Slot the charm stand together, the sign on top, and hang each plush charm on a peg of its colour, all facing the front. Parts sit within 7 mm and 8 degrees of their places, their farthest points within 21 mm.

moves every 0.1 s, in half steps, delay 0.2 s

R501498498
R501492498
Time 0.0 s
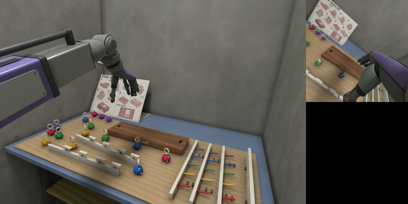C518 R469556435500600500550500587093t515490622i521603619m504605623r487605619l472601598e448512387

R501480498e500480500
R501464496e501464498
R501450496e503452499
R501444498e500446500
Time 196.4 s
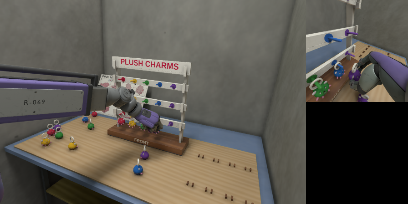C518 R504596443511586549597500477031t515524622i524569623m506570623r492529564l483531557e455548402

R551514501503514499500
R533510516
R521508524501502498500
R509504516
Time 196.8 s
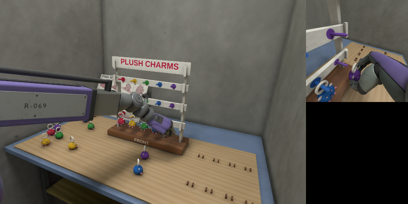C518 R518600442518585549594501465031t514524622i524569623m506570623r492529564l483531556e467553405

R502500505
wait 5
R498500499
hold
hold
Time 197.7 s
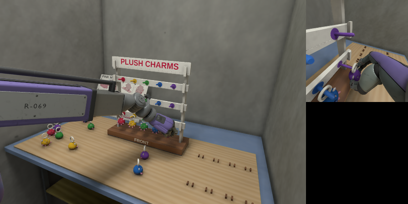C518 R520601444519585550594500465031t514524622i524569623m506570623r492529564l483531556e468554407

hold
R504502512502498501500
R508506524504496499500
R513510530
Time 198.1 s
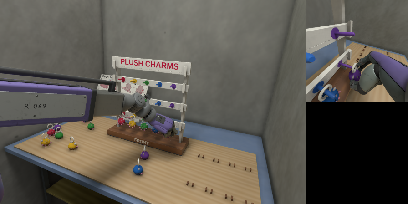C518 R520601445518585550594500466031t514524622i524569623m506570623r492529564l483531556e468555408

R511510529503496499500
R508508520
R505506510t501509498i500494499m500496499r500500499
Rt500503500i500498500m500499500
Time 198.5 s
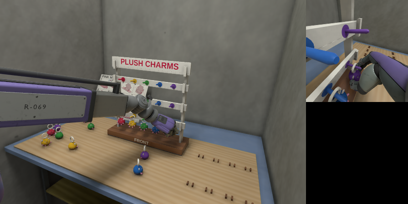C518 R522603451517584552595500468031t514524622i524569623m506570623r492529564l483531556e470557411

R500502500t500499500i500501500m500501500r499500500l499500500
Rr499500500l499500500
Rt500499500i500501500m500501500r500500499l501500500
Rt500499500i500501500m500501500r501500500l501500500
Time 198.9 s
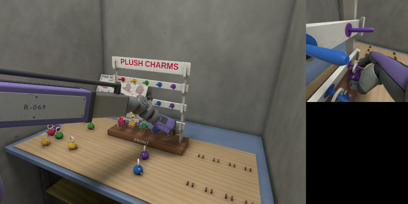C518 R522604452518583552595500468033t514522622i524571623m506571623r492529564l482531556e471558413

Rt500499500i500502500m500502500
Rt500499500
Rm500501500r500500501l500500501
Rt500501500i500501500r499501505l500499505
Rr499501505l500500509
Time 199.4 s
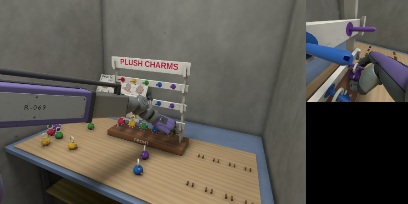C518 R522604452517583552595500468037t514521622i524573623m506573623r493529564l483531556e471558413

Rt501501500l500500508
Rt501500500m500501500r499502508l500501508
Rt501499500i500501500m500502500
Rt500499500r500500504l500501505
